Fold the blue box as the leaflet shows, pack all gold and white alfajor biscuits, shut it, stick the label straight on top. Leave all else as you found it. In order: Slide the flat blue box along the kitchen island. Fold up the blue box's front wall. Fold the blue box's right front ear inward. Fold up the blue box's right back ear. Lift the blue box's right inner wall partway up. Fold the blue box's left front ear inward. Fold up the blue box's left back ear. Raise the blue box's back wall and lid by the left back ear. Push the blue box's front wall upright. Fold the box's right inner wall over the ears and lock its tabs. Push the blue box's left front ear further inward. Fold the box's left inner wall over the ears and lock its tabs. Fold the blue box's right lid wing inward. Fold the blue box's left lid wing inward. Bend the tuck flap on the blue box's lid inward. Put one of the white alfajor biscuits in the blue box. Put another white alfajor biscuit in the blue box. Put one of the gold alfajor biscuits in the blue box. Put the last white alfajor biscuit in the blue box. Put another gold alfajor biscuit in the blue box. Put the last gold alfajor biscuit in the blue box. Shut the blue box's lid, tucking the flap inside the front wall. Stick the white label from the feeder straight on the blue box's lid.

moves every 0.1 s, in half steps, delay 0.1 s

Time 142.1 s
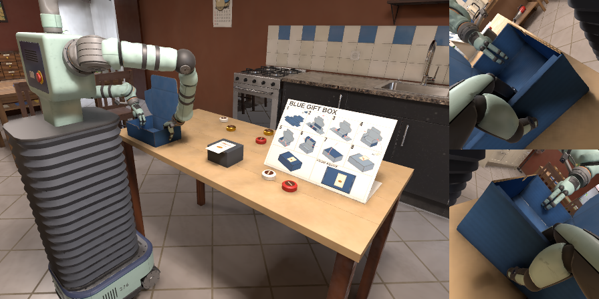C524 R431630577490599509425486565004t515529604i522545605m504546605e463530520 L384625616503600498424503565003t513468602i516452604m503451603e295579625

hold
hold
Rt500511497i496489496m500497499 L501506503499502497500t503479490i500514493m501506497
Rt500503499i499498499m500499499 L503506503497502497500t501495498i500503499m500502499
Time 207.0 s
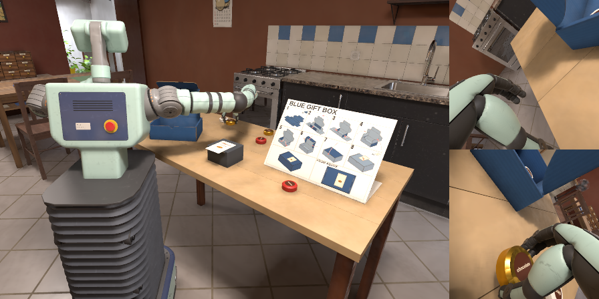C524 R510620622500599517402497521050t513507605i518569605m504569605e516573542 L360606620494599509440504420075t513504604i518417605m503417605e285589569

R431468428493524506500
R431472428493522506500
R444478443494516504500
R459484460494512504500
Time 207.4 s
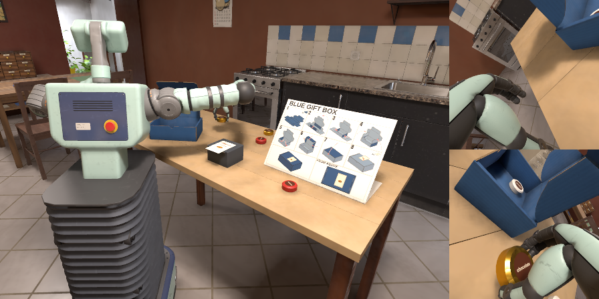C524 R497613608501599513407496537050t513507605i518569605m504569605e521557524 L360606620494599510440504420075t513504604i518417605m503417605e285589569

R464486467496510505500
R467486466497510503500e477430492
R456482456495514502500e486454476
R436476448497520503500e487460464 L497496497500500500500
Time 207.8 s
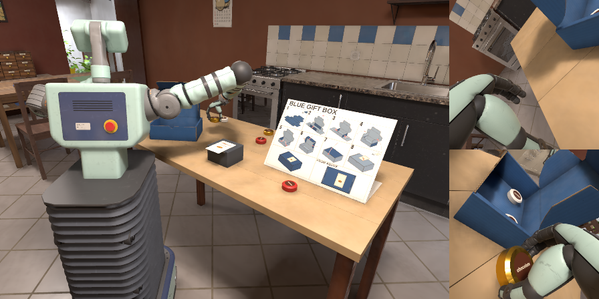C524 R488611600501600509411496546050t513507605i518569605m504569605e517539521 L360606620494599509440504420075t513504604i518417605m503417605e285589569

R419480456497524503500e485466474
R408484475498524499500e487476501
R406492496501520498500e486482527
R412494511503518497500e477476547
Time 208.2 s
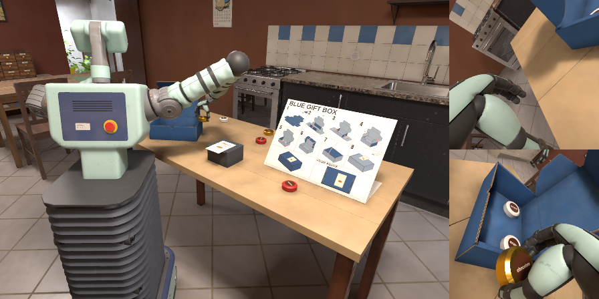C524 R472607591502600507420497561050t513507605i518569605m504569605e513530516 L360606620494599509440504420075t513504604i518417605m503417605e285589569

R423496516505516498500e454450560
R439496510504510500500e437438558
R454496506504506500500t502517499i499489499m500493499e430440550
R455502498499502502500e456474540
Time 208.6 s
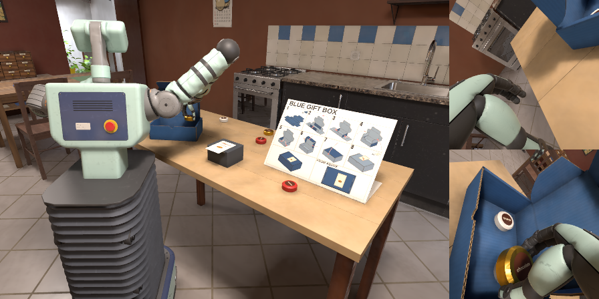C524 R456607594505600508428498569050t513507605i518569605m504569605e503519527 L360606620494599509440504420075t513504604i518417605m503417605e286589569

R458502497497502501500e518530523
R472496509505508498500e552560512
R470498524508514497500e518540534
R448512534506520496500e470516572
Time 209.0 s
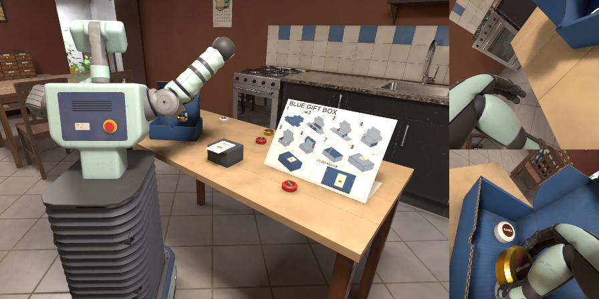C524 R447608595507599509430498572049t514507605i518569605m503568605e502521532 L360606620494599509440504420075t513504604i518417605m503417605e285589569

R441530549506522496500e458524591
R466550562505522498500e467542586
R493562556505520498500
R503562534504512500500
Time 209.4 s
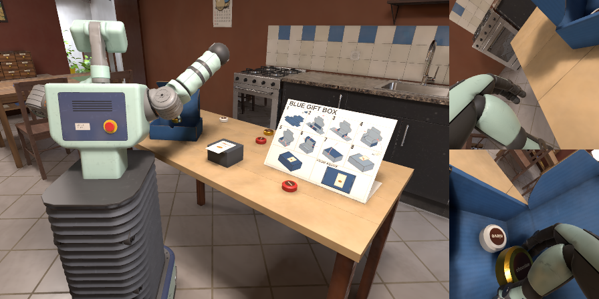C524 R438615606512599511443498582049t514507605i518569605m503568605e495527549 L360606620494599509440504420075t513504604i518417605m503417605e285589569

R503558512
R500554500502502501500t500518498m500494499
R497542497
R499520497
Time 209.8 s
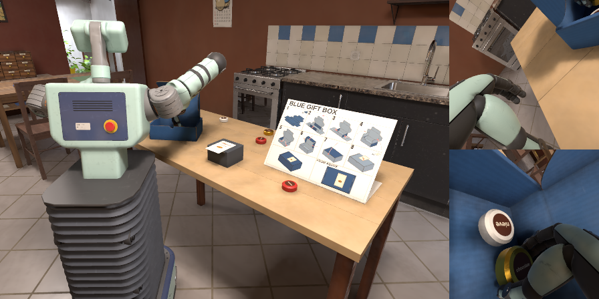C524 R438628611513598512448496585049t514507605i518569605m503568605e492536558 L360606620494599509440504420075t513504604i518417605m503417605e285589569

hold
hold
hold
hold
hold
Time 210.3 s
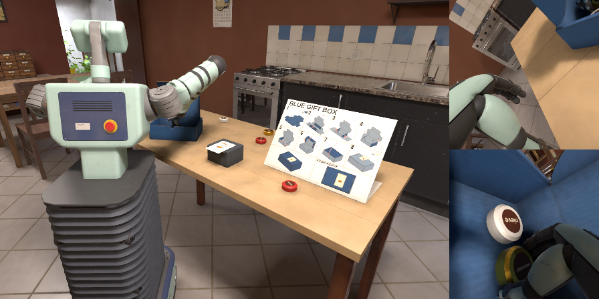C524 R438631611513598512448496585049t514507605i518569605m503568605e492538559 L360606620494599509440504420075t513504604i518417605m503417605e285589569

R501498498t499517498
hold
R501496498
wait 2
Rt500510499i500494499m500497499
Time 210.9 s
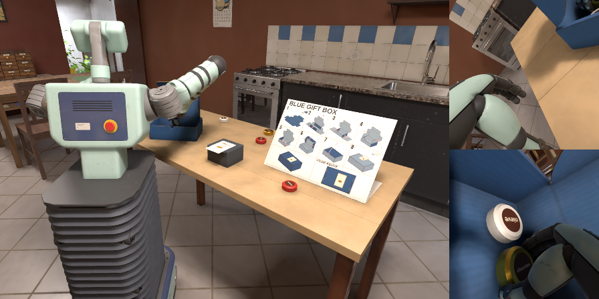C524 R438631611513598512448496585050t513506605i518569605m503569605e492538559 L360606620494599509440504420075t513504604i518417605m503417605e285589569

Rt500501500i500499500m500499500
Rt500499500i500501500m500501500
Rt500499500i500502500m500502500
Rt500499500i500502500m500502500
Rt500498500i500503500m500503500
Rt500493500i500508500m500509500
Rt500490500i500511500m500512500
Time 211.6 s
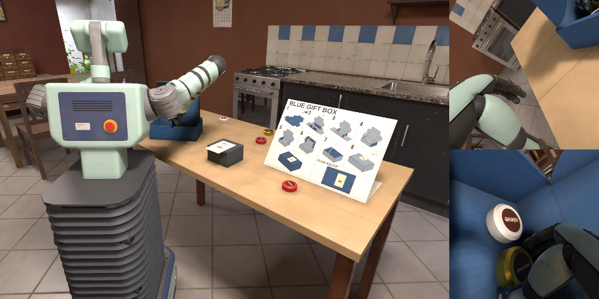C524 R438631611513598512448496585056t513503605i518573605m503572606e492538559 L360606620494599509440504420075t513504604i518417605m503417605e285589569

Rt500493500
Rm501505500
hold
Ri499501500
hold
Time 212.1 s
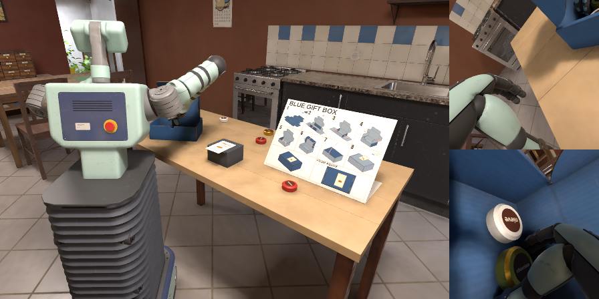C524 R438631611513598512448496585076t513495605i518583605m504583606e492538559 L360606620494599509440504420075t513504604i518417605m503417605e285589569

hold
R501478498
R503440499
R502418486498496499500e511448461
R497420457497488501500e521454448
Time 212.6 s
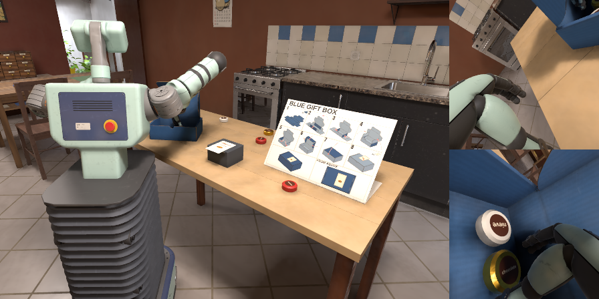C524 R438623611513598513447496585076t513495605i517583605m504583606e493534557 L360606620494599509440504420075t513504604i518417605m503417605e285589569

R503432438497484503500
R523442434497482503500
R547456444497484503500
R573476464497490503500e569538412
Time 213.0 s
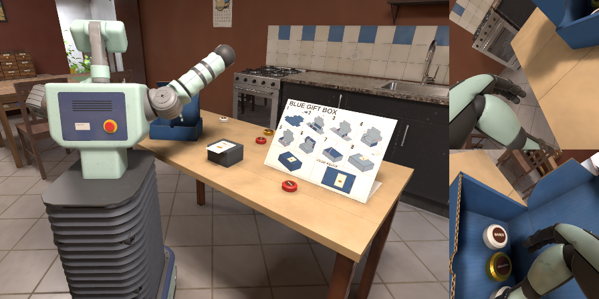C524 R442609599509599512437496578076t513495605i517583605m504583606e501527541 L360606620494599509440504420075t513504604i518417605m503417605e285589569

R590490479497496503500e576582411
R595496483497496503500e574624410
R591498483495494502500e559642417
R594496480496496500500e531620424
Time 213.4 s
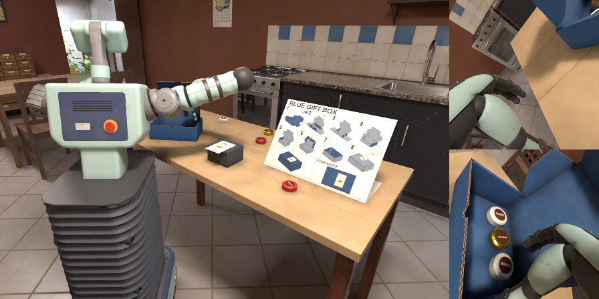C524 R461607594505599511434495575076t513495605i517583605m504583606e519546520 L360606620494599509440504420075t513504604i518417605m503417605e285589569

R594494480497496501500e510584437
R596494481496496500500e501558448 Le502500501
R577496484e501536468
R539498491e499512487
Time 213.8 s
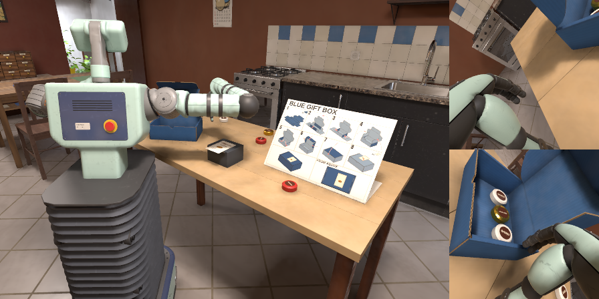C524 R481607591503600509431495573076t513495605i517583605m504583606e523568505 L360606620494599509440504420075t513504604i518417605m503417605e285589569

R510498498499500497500
hold
hold
R501496498
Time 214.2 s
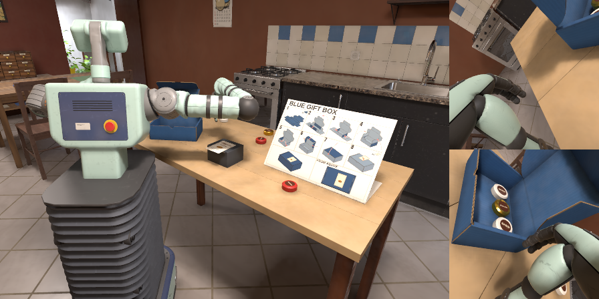C524 R484607591504600509431496573076t513495605i517583605m504583606e523570502 L360606620494599509440504420075t513504604i518417605m503417605e285589569

R510496507503504499500
R526494520506510501500e499514506
R546492535509518500500e500528511
R563492552512524499500e498540525
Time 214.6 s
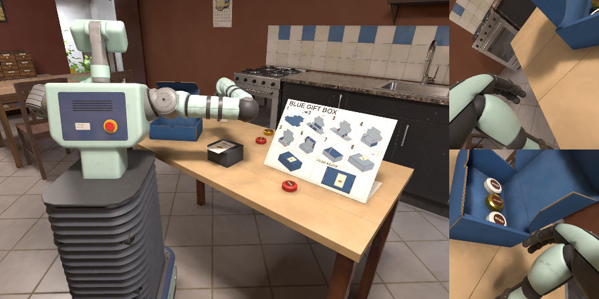C524 R489606594504599511435494576076t513495605i517583605m504583606e523571503 L360606620494599509440504420075t513504604i518417605m503417605e285589569

R577496562513530501500e495554531
R585502570514536504500e491560540
R585510579514538504500e486564557
R578520587509538504500e479566574
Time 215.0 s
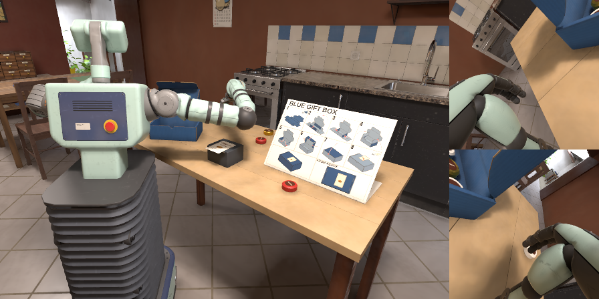C524 R506607610505598519456486588076t513495605i517583605m504583606e522582509 L360606620494599509440504420075t513504604i518417605m503417605e285589569

R564530594505538504500e471562590
R542536599500534504500e462554601
R516536603497530503500e453540611
R492530603494524499500e447524616
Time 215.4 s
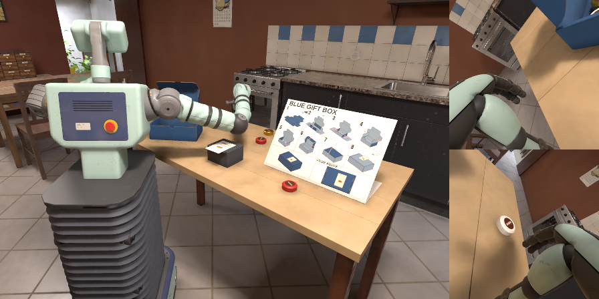C524 R518615631505598517481484597076t513495605i517583605m504583606e516594529 L360606620494599509440504420075t513504604i518417605m503417605e285589569

R470522603493518497500e440510616
R455508596492516494500e436494610
R449494587492512492500
R446484572494508489500
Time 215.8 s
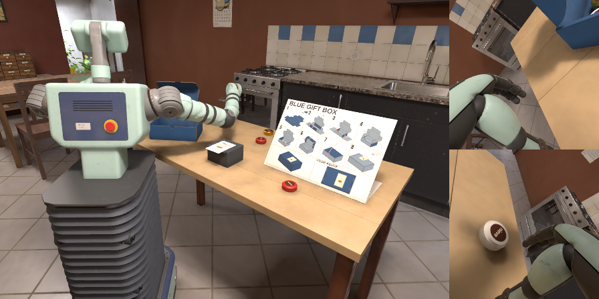C524 R512620654508599509494491599076t513495605i517583605m504583606e503596553 L360606620494599509440504420075t513504604i518417605m503417605e285589569

R451478557494506489500
R459476543496504489500
R470480528498502490500
R484486512
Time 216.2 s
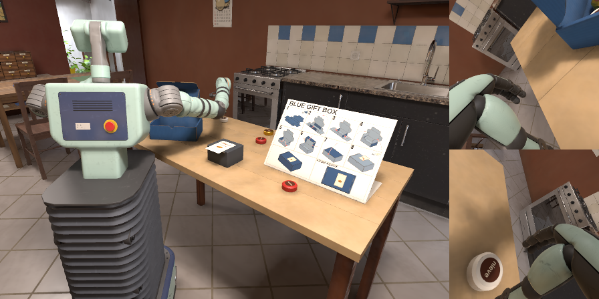C524 R502616666516599504497497600076t513495605i517583605m504583606e492590568 L360606620494599509440504420075t513504604i518417605m503417605e285589569

R493492501
hold
hold
R499496497
R499506497t500503500i500497500m500498500
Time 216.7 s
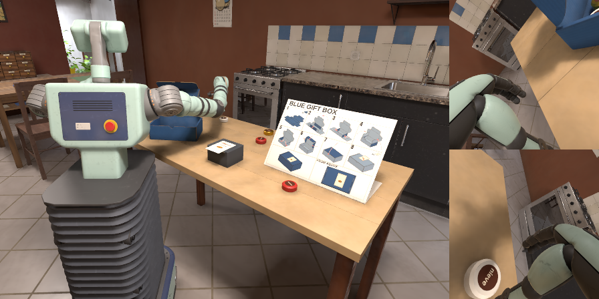C524 R501615667517598504497497600076t513495605i517583605m504583606e490589570 L360606620494599509440504420075t513504604i518417605m503417605e285589569

R498542490t500505500i500495500m500496500
R498574484
R499570488t500504500i500496500m500496500
R498552495t500504500i500496500m500496500
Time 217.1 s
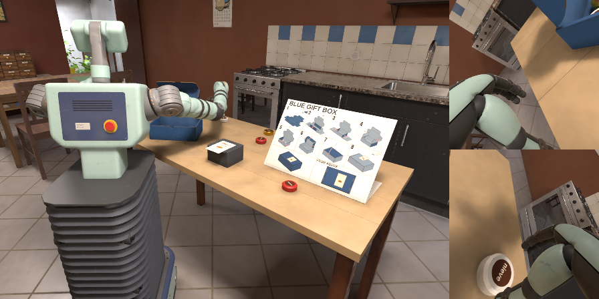C524 R501625665517598504497497600067t513499605i517579605m504580606e491593568 L360606620494599509440504420075t513504604i518417605m503417605e285589569

R499524497t500504500i500496500m500496500
R497504497t500504500i500496500m500496500
R497496497t500504500i500496500m500495500
Rt500504500i500495500m500495500
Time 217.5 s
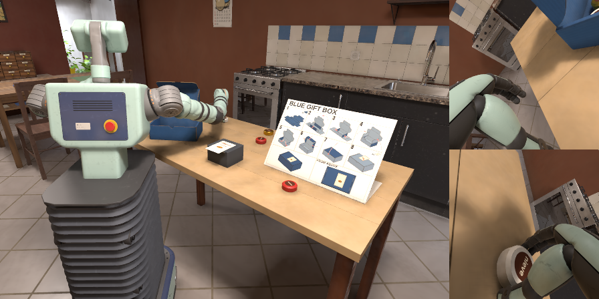C524 R501632665517598504497497600059t513504605i517574605m504575606e490596567 L360606620494599509440504420075t513504604i518417605m503417605e285589569

Rt500504500i500496500m500495500
Rt499500500i500499500m500495500
Rt500501500m500499499
Rt500508500i500496500m500498499
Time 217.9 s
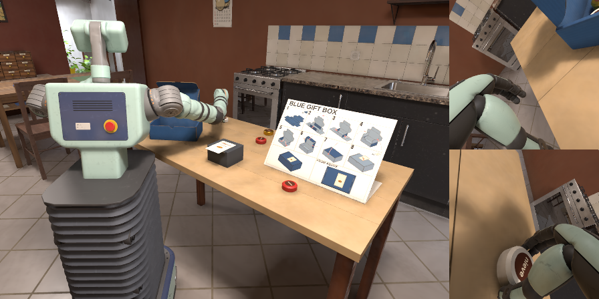C524 R501632665517598504497497600053t513505605i517571605m504570606e490596567 L360606620494599509440504420075t513504604i518417605m503417605e285589569

Rt501515499i500491499m500497499
Rt501518498i500489499m500495499
Rm500494499
Rt501517498i500488499m500493499
hold
Rm500493499
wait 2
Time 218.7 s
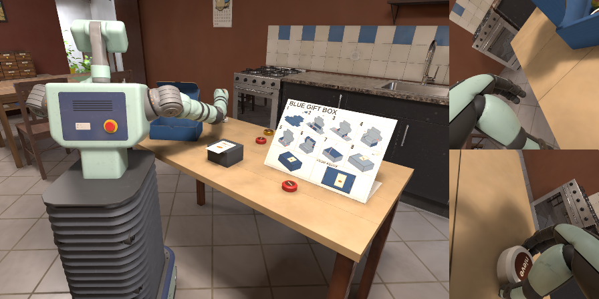C524 R501632665517598504497497600050t513508605i518570605m504570605e490596567 L360606620494599509440504420075t513504604i518417605m503417605e285589569

hold
hold
R497494497
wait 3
Re503490503
R497494497e517474501
Re522462501
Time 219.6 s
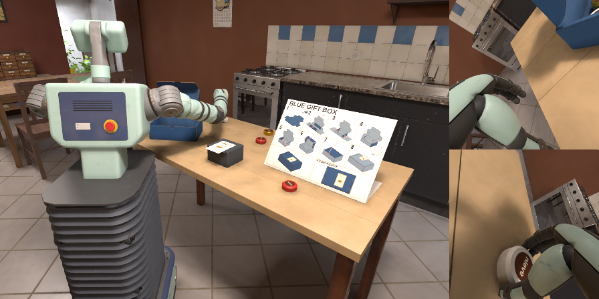C524 R501632665517598504497497600050t513508605i518570605m504570605e490596567 L360606620494599509440504420075t513504604i518417605m503417605e285589569

Re519460502
R499494497e515458505
Re513458506
Re508458508
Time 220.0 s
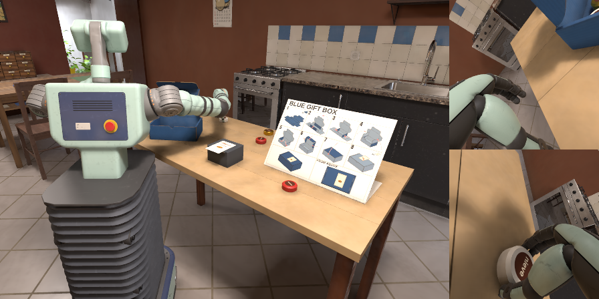C524 R501632665518598504497497600050t513508605i518570605m503570605e496587566 L360606620494599509440504420075t513504604i518417605m503417605e285589569

Re505460509
Re502460510
Re497464512
hold
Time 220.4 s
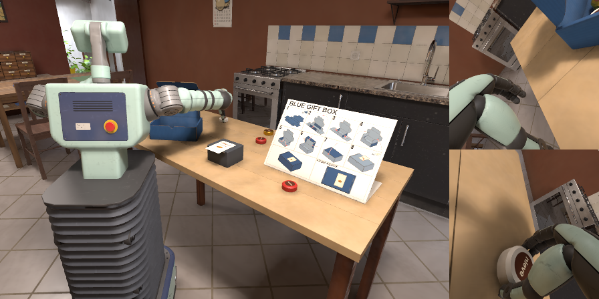C524 R501632665517598504497496600050t513508605i518570605m503570605e499577567 L360606620494599509440504420075t513504604i518417605m503417605e285589569

hold
R497498497
hold
hold
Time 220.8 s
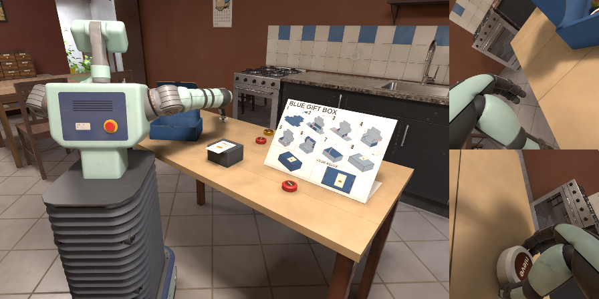C524 R501632665517598504497497600050t513508605i518570605m503570605e499575568 L360606620494599509440504420075t513504604i518417605m503417605e285589569

R500474496
R499450493
R493436477500496500500e521464483
R486432457500490500500
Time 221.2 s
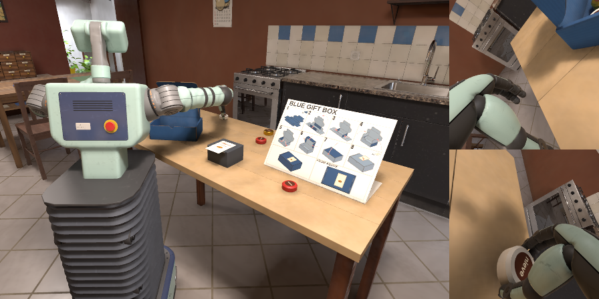C524 R501626664517598504497496600050t513508605i518570605m503570605e500572567 L360606620494599509440504420075t513504604i518417605m503417605e285589569

R479448429499482502500
R473470407498476504500
R471478398498472504500
R471480398498472505500
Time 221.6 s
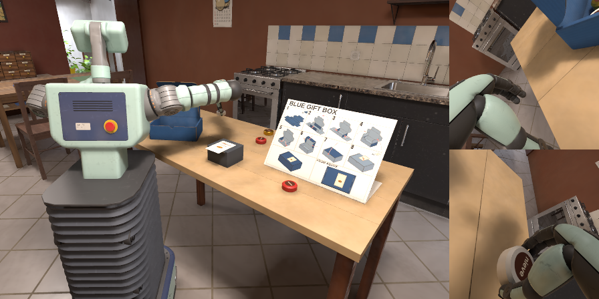C524 R496617648516598507482496598050t513508605i518570605m503570605e511563554 L360606620494599509440504420075t513504604i518417605m503417605e285589569

R471480398496472505500
R469480397497472503500
R469480397497474503500
R471480398496474505500
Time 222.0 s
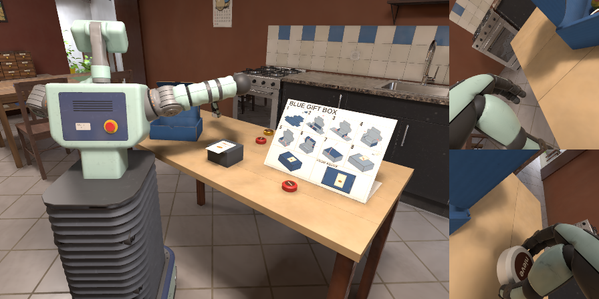C524 R490613625512599509462496592050t513508605i518570605m503570605e518553535 L360606620494599509440504420075t513504604i518417605m503417605e285589569

R470480399496472505500
R468480399497472503500
R462480402497474503500
R450482410498476504500
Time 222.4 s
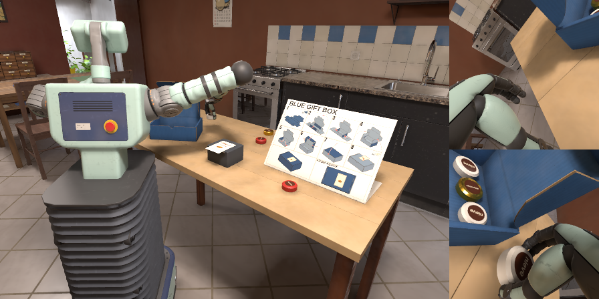C524 R484609603509599510444497583050t513508605i518570605m503570605e518540519 L360606620494599509440504420075t513504604i518417605m503417605e285589569

R429486438498482504500
R408492466497490501500
R397498492
R396500509500500500500
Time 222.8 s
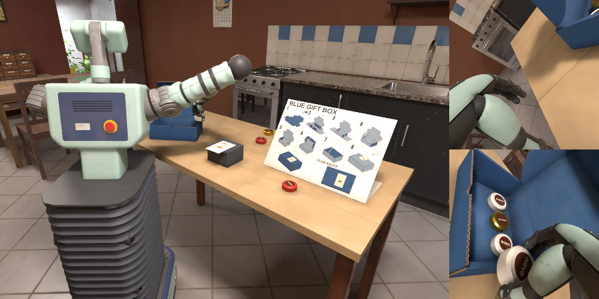C524 R467607592507599510436497576050t513508605i518570605m503570605e515534513 L360606620494599509440504420075t513504604i518417605m503417605e285589569

R395498515500504500500
R395496515502506501500e504584609
R395496515504504500500e484578622
R395498515503504499500
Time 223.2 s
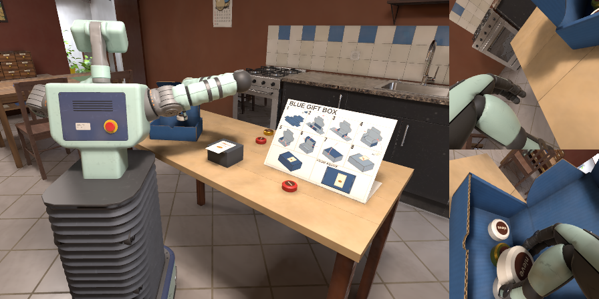C524 R444607596508599510438497578050t513508605i518570605m503570605e518550532 L360606620494599509440504420075t513504604i518417605m503417605e285589569

R396508513501510498500
R405514513503512497500
R442510507503508497500
R483502499503504499500
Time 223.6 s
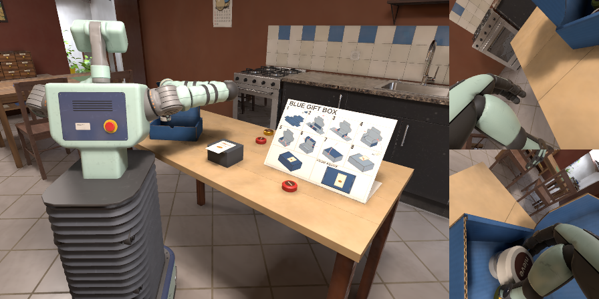C524 R423610599511599511443497582050t513508605i518570605m503570605e507565560 L360606620494599509440504420075t513504604i518417605m503417605e285589569

hold
R502496496
R498504499
R491536500501504498500t500517498i498489499m501494500
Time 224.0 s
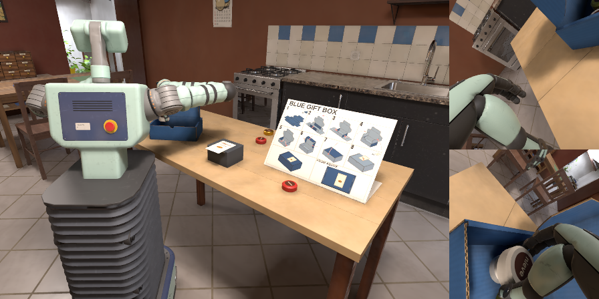C524 R422610599511599512444496583050t513508605i518570605m503570605e504566563 L360605620494599509440504420075t513504604i518417605m503417605e285589569

R485564500501508498500
R486566498501508498500
R493558497
R498550495
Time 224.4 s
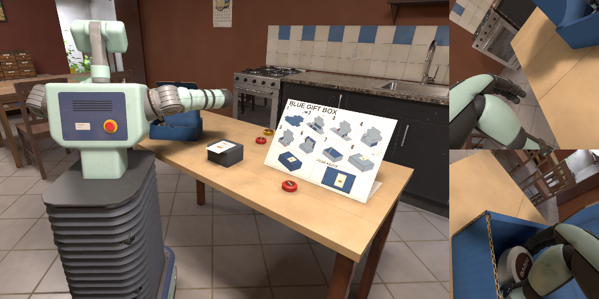C524 R419623599513598512448497585050t513508604i517570605m504570606e501576565 L360606620494599509440504420075t513504604i518417605m503417605e285589569

R498542495
R497524497
R499506497
hold
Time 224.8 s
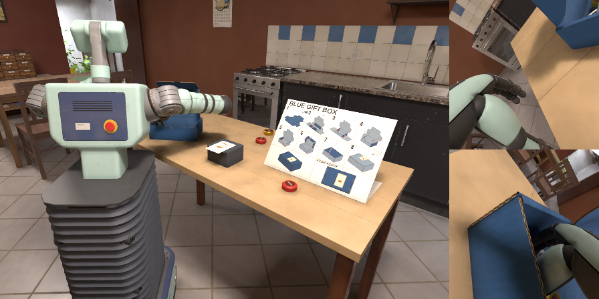C524 R419631599513598512448497585050t513508604i517570605m504570606e500583564 L360606620494599509440504420075t513504604i518417605m503417605e285589569

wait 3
R500496500
R502498501
hold
hold
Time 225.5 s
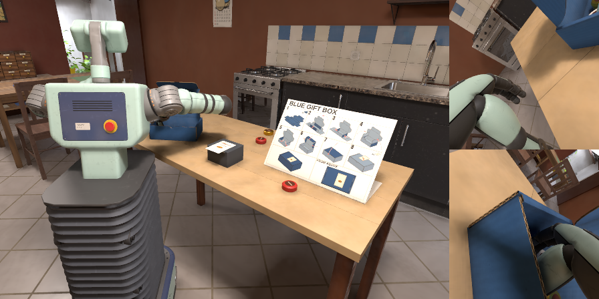C524 R419631599513598512448496585050t513508604i517570605m504570606e500583564 L360606620494599509440504420075t513504604i518417605m503417605e285589569

hold
Rt500509500i500494500m500497500
Rt500499500i500499500m500499500
Ri500501500m500501500
Rt500499500i500502500m500502500
Rt500499500i500503500m500503500
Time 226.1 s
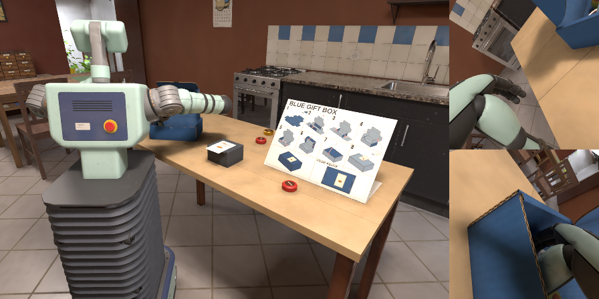C524 R419631599513598512448496585053t513505605i517571605m504571606e500583564 L360606620494599509440504420075t513504604i518417605m503417605e285589569

Rt500498500i500503500m500503500
Rt500493500i500508500m500509500
Rt500492500i500509500m500509499
Ri501507500
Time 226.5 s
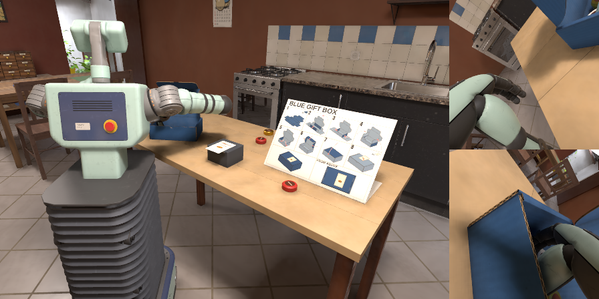C524 R419631599513598512448496585060t513503605i517575605m504575606e500583564 L360606620494599509440504420075t513504604i518417605m503417605e285589569

hold
hold
hold
R503472497
